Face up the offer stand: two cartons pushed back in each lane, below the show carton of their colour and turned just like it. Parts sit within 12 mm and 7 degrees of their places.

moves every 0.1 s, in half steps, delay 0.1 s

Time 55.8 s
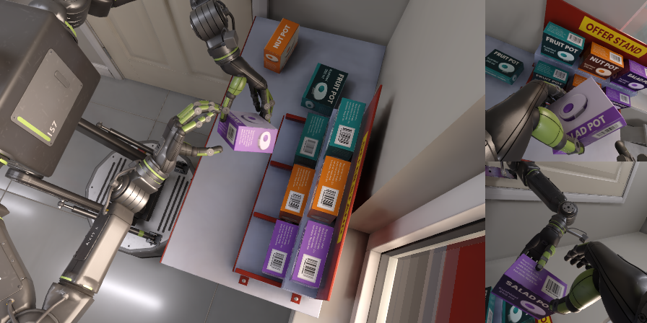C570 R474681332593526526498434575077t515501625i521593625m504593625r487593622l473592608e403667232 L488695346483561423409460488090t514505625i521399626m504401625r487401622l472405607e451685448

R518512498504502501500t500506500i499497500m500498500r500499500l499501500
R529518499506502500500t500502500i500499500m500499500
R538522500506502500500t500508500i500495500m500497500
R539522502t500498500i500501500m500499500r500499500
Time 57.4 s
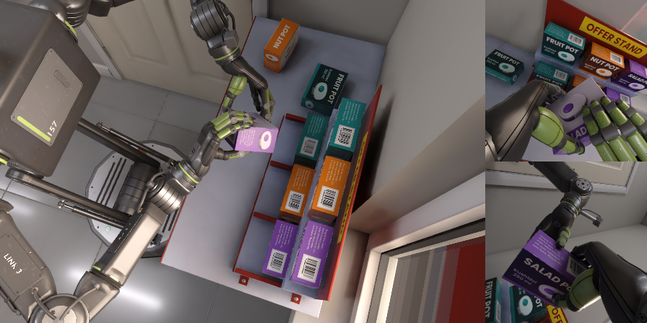C570 R490690332593526525500431572053t515512624i521580625m504580625r487581622l473579609e409676238 L489695347483561423409460488090t515505625i520399626m504401625r487401622l472405607e451685448

Rl500495500
Rr500497500
Rt501518498 Lm501505501r501504501
Lt500492501i500504501m501503500r500502500l500499500
Lt500499500i500499500m500501500r500501500l500499500
Lt500502500i500498500m500498500r500498500l500498499
Lt500503500m500496500r500496500l500497499
Lm500496500
L497498499r500497500
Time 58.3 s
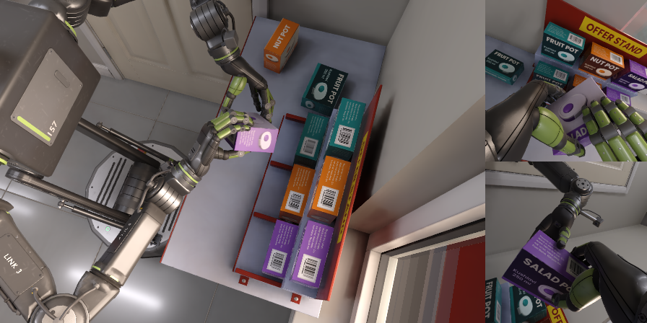C570 R490690332593526525500431572052t515512625i521579626m504579625r487580622l473576609e409676238 L488696346483561423409460488096t514509624i520397625m504399625r487399622l472404607e451685448

hold
Ll500499500
hold
Li500501500
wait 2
Li500501500
Li500503501
Li500506502
Li500508502
hold
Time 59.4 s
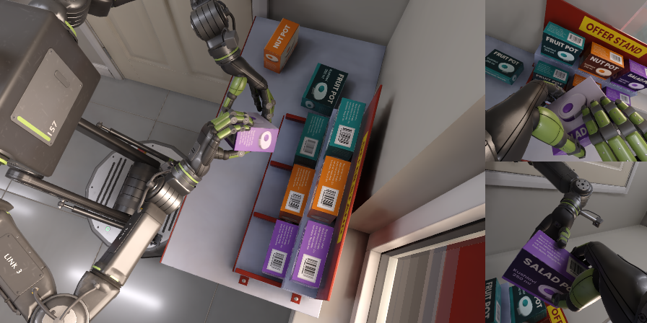C570 R490690332593526525499431572052t515512625i521578626m504579625r487580622l473576609e409676238 L489696346483561423409460488096t514510624i520398625m504396625r487396622l472402606e451685448

Li500507501
Li500508502
hold
Li500509502
Lt500497501i500510502
L497492505
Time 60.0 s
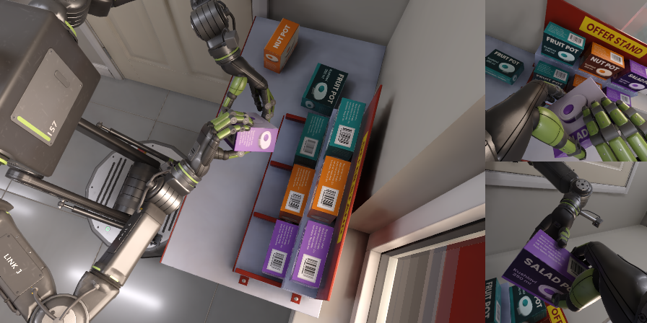C570 R490690332593526525500431572052t515512625i521578626m504579625r487580622l473576609e409676238 L489696346483561423409460488096t515512623i520402626m504396625r487396622l472402606e451685448

L503480520
L510472541503502497500t499494502m500501500r500501500
Ri499492499r501497500 L520472565509504495500
R496502493503504501500 L524486583518512492500t500498501i501493499l500496498
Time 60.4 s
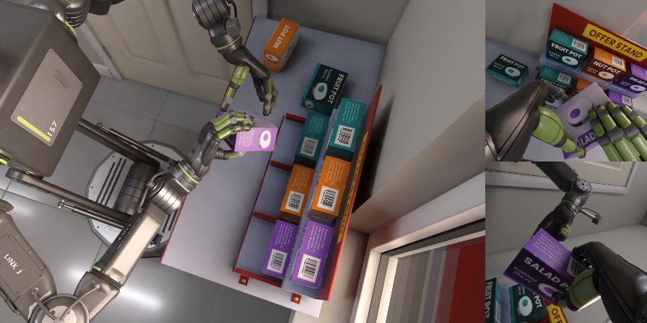C570 R490690332593526525499431572051t516513625i521579626m504579625r487579622l473576609e409676238 L490692353483563424409461489090t515508624i520410628m504397625r487396622l472402606e449683451

R492508482505512503500 L528506596531520485500t501501500i501488498
R486518460510524505500 L531524604540526480500t501498500i501492498m500501500r500503500l500498499
R479530433518540509500e472528486 L532536605545530478500t500493502i500500499m500502501
R475540415522550516500e468532486 L530542606549530477500t500496500i500500499m500505500r500505500l500503502
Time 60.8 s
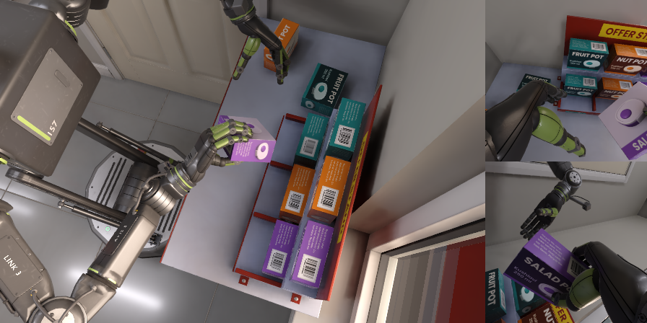C570 R489694326595528514511426567051t516513625i521579626m504579625r488579622l473576609e407678237 L497695376480581445404474496093t515507624i521402627m504397625r487398622l473399604e443676460

R475542409525552523500e466532488 L530542606549530475500m500505500
R476540411527550531500e470520487 L530542608549532475500r500505500l500503502
R478536417530544538500e474504486 L530542608549532477500m500504500
R481534420532540544500e477492482 L530544606549530477500t500499499i500503498m500505500r500505500l500503501
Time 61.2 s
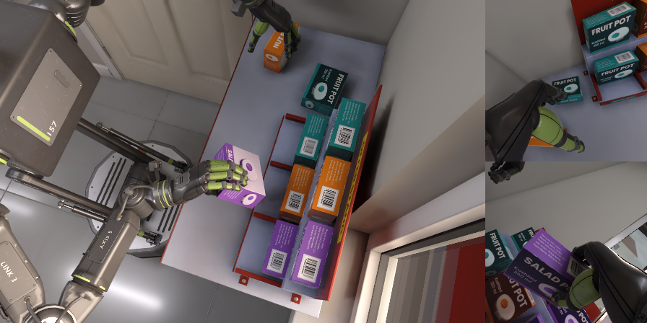C570 R483704305587547486548422541051t516513625i521579626m504579625r488579622l473576609e399684234 L505706401488598482401490513084t515503625i521405627m504402625r488403621l473402606e435671467

R484532421533538548500e479484482 L528544607549530475500t500497500i500499499m500505500l500503501
R484532423534536550500e481474481 L525548599547530476500t500495500i500492498m500505500r500504500l499503501
R487530424534534552500e480468479 L520552584547530478500t500496500l499500500
R495534430531534549500e492472488 L514554561544528479500t500496500r500502500
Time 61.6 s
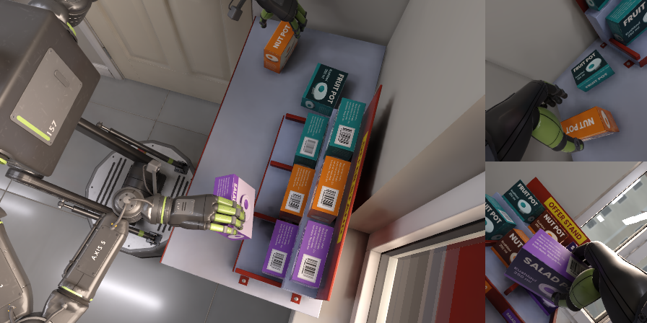C570 R479713288559579482580441504051t516513625i521579626m504579625r488579622l473576609e394681229 L512716425505598519406499533080t515500625i521400626m504409625r488408621l473410609e428668472

R507544441530532545500e506482498 L507552533534522482500t500499500i500503500
R517544456525528536500t499517498r499497500 L500538513521514488500t500494501i500507502m500502500
R520538472517522524500 L497516503509506495500t500499500i500508500m500501500
R516522486509514514500 Li500505499
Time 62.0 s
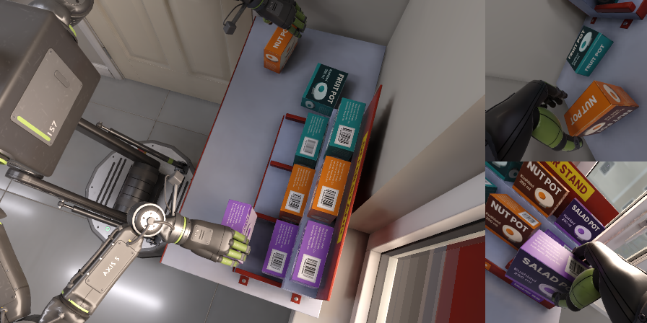C570 R480722278531595489592467477051t515513625i521579626m504579625r488579622l473576609e394677228 L514726433519591537411499546076t515497625i521403627m504410625r488409621l473410609e426668473

R507508496 L497496499500500500500i500505498
R499498498500502500500 Lt500498500i500495500m500501500
Lt500490500i500498501m500502500
Lt500499500i500501500m501500500
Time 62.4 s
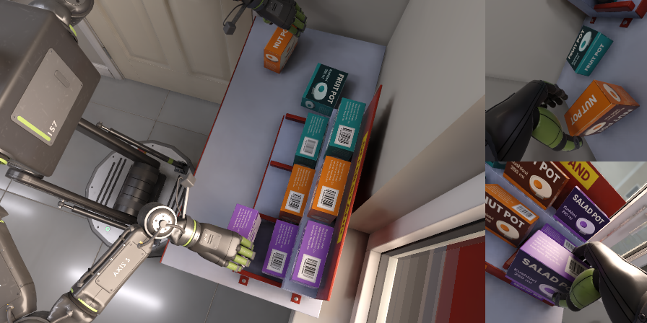C570 R482726276524597491592474470051t515513625i521579626m504579625r487579622l473576609e397678230 L514726433520590538411500547072t515495625i521405626m504411625r488409621l473410609e425668473

Lt500495500i500508499m500501500
L497500499t500506500i500504499m500498500
R503504497505496503500 L497512497
R508510493508494506500t500515498 L498526494500502500500
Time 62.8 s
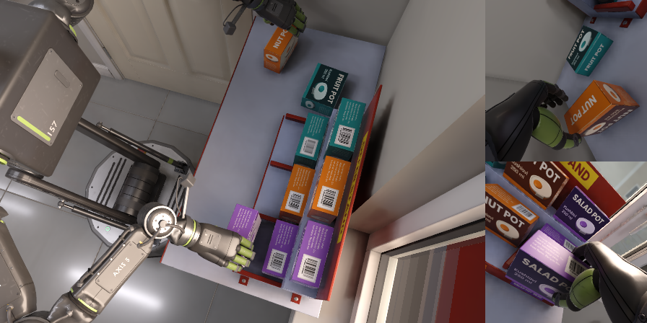C570 R482726276524597491592475470051t515513625i521579626m504579625r487579622l473576609e397678230 L514727433520590538411500546067t515493625i521411626m504411625r488409621l473409609e426668473

R508516491510494505500i500493499 L498536494
R508524493510496505500 L498540494
R505528496505498503500 L497536497
R501526497t500514498 L497530499t500496500i500504500m500506500r500506500l500505501
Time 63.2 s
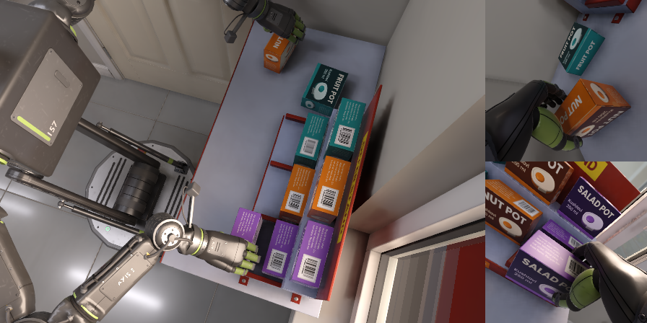C570 R485731275520598499594481472051t515513625i521579626m504579625r487579622l473576609e396678230 L514735432520591538412500547071t515496625i521410626m504410625r488409621l473409609e427671472

R499518498 L496522499t500490500i500510500m500512500r500512500l500512500
R499510498t500511499i500495499m500498500r500498500 L497512499i500510500m500512500r500512500
Rt500504500i500498500m500499500r500499500 Lt500491500i501510500m500505500r500505500l499506499
R497500499t500499500i500501500m500501500r500501500l500501500 Lt500503500i501505500r500505500l499497499
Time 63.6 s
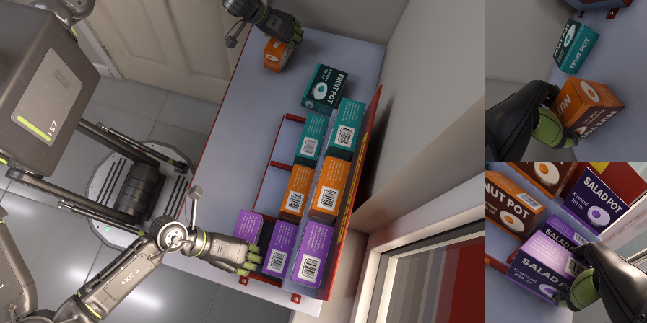C570 R485735274520598499594480473051t515513625i521579625m504579625r487579622l473576609e396681230 L514740432520591538412500547054t515489625i521419626m504420625r488420622l473421609e427673471

Rt500497500i500503500m500503500r500503500l500504500 Lt500501500i500501500m500501500r500501500l499500500
Rt500495500i500505500m500505500r500506500l500506500 Lt500494499i500503499m500503499
Rt500494500i500508500m500508500r500509500l500512500 Lt501486498i499504499m500504499r500501500l500501500
Rt500496500i500506500m500506500r500507500 Lt501485498i500507499m500504499r500502500l501501500
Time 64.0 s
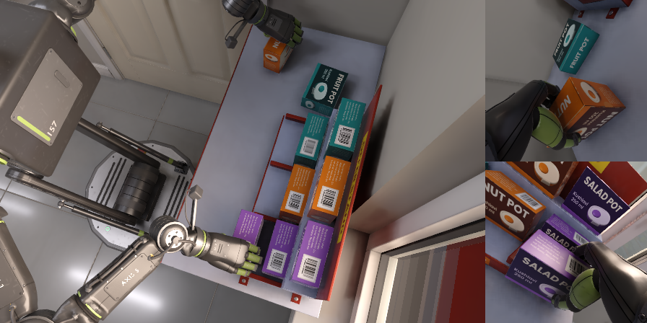C570 R485735274520598499594481473059t515508625i521583626m504583625r487583622l473581609e396681230 L514740432520591538412500547053t515489625i521421625m504421625r488421622l472421609e427673471

Ri500503500 Lt500485498i500510499m500506499l501501500
Rr501501500 Lm500507499r500503500
Rt500501500 L497494499l500501500
R496486499497500492500 L496478493498502501500
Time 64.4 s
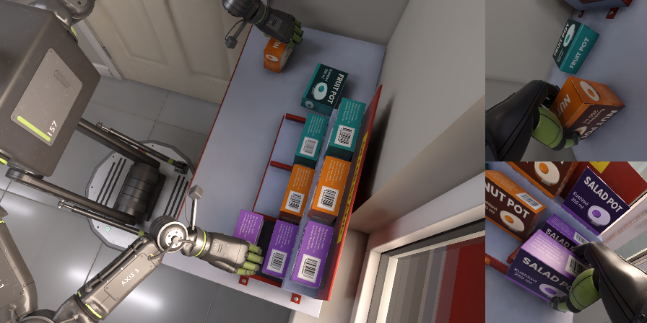C570 R485735275520598499594480473067t515505625i521588626m504588625r487588622l473589609e396681230 L514740432520591538412500547050t516488624i521422625m504423625r487422622l473422609e427673471

R492474501494502481500t501500500r500499500e490500495 L495458485493502504500
R489466506487502467500t501505500i500498500m500498500e486510496 L493442462485502511500
R487466511480504454500t500503500i500497500m500497500r500496500l500497500e484530501 L491432436476504517500
R486480522479504446500t500503500i500498500m500499500e490550514 L488434409468506524500
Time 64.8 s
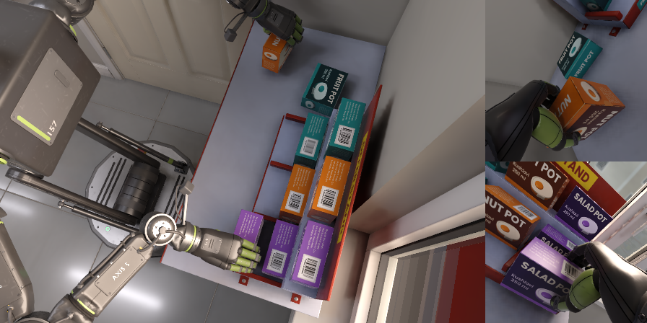C570 R485729275538592491588461474064t515508625i521587626m504587625r488588622l473589609e394682229 L513731426515594529413498549050t516488624i521423625m504423625r487423622l473422609e428671471

R489498531479504444500t500508500i500495500m500497500r500496500l500497500 L485438395462508530500
R495508529481504451500t501514499i500493500m500496500 L485442389457508534500
R505508521485504461500t501513499i500493500m500495500r500495500l500497500 L485446389457508534500e548518462
R522504507492502475500t500497500i501500500m500499500r500499500l500499500 L484450391457506534500
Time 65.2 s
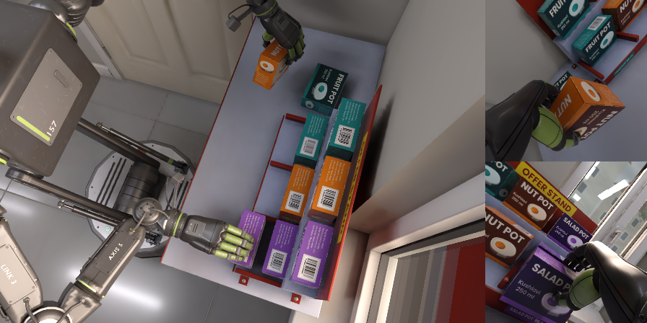C570 R485728280568569477566428479049t515517624i521581626m504583625r488583622l473586609e392694234 L510719402493600500417495555050t516488624i521423625m504423625r487423622l473422609e435674466

R532500493497500491500t499491500 L482456396455504534500
R528498488t499489500 L480464403455500534500
R518496492t500493500i500502500e511492502 L479472408455498534500
R498488501t500496500e506490498 L477482413453496535500
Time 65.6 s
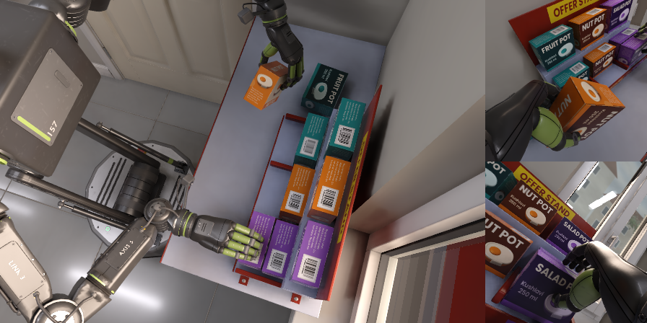C570 R491728280573564475561423481057t515511624i521582626m504583625r488582622l473585609e395697237 L505710379468589468420493559050t515488624i521423625m504423625r487423622l473422609e444679458

R480478509503500501500t500497500i500502500m500501500r500502500l500501500 L477490419451492536500
R467460520510500505500t501500500 L475498426450490538500
R464444531520502508500t500499500i500503500m500503500r500503500l500502500 L472504431450488538500
R475434544534502514500t500501500l500502500e517482501 L470512436450484538500
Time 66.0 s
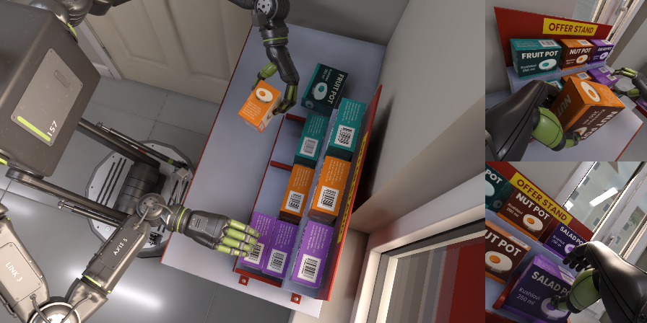C570 R487722283571567478563426477061t515508624i521583626m504583625r488584622l473586609e395695236 L500707360450559437419492558050t515488624i521423625m504423625r487423622l473422609e446688452

R486428553544502519500t500498500i500504500m500504500r500504500l500502500e532476508 L469520439450482540500
R495424559550502523500e541478516 L467522441451482542500
R500422561555502526500t500495500i500505500m500505500r500505500l500505499e548478524 L467522441450482540500
R500424563558504527500e552478529 L470520449457484536500
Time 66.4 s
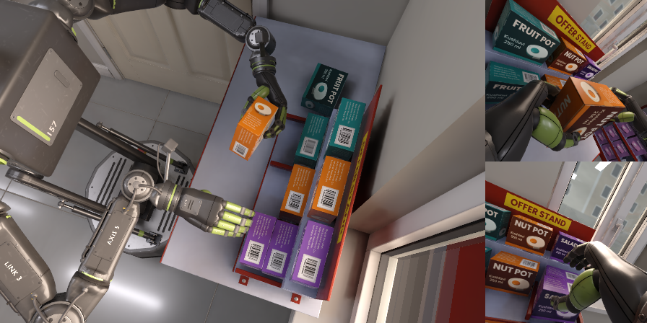C570 R484707296560580503572448453066t515506624i521587626m504587625r488588622l473588609e401691237 L494710346448514416415487551050t515488624i521423625m504423625r487423622l473422609e441702447

R501426565557504525500t500495500i500505500m500505500r500505499l500505498e551480533 L473516458465488529500
R503440564555502524500l500503499 L481510470475492521500
R506460561550502523500 L488506483486494513500t499485499m501505499r500503499l500501500
R509484552540502518500r500501500 L493500492
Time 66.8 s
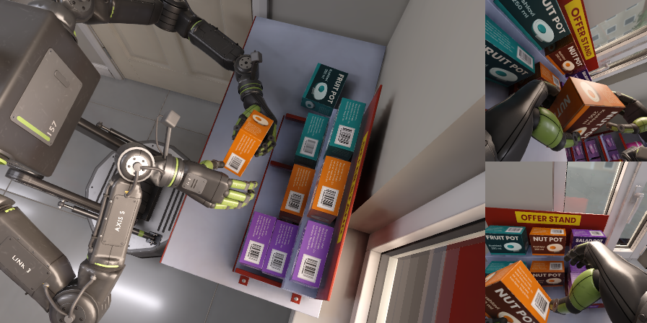C570 R484693312545581537577486437077t515501624i521593626m503593625r488593621l473594607e411687245 L490712337455483412414482547050t515488624i521423625m504423625r487423622l473422609e432716440

R510504541527500512500 L495498497498500501500
R503506522515500506500 L497498499
Lt501484498i500507499r500502500l500501500
hold
